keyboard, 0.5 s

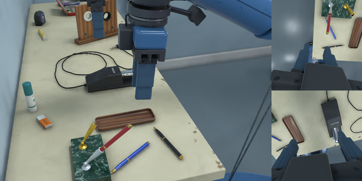R -112 303 832, 0 100 0, -11 0 99, 94. L 5 287 474, -9 100 -2, -14 0 99, 34. Camera 542, -1 53 85, 100 2 0

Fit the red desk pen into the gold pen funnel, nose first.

L> a52 r20 w35 e3 j3
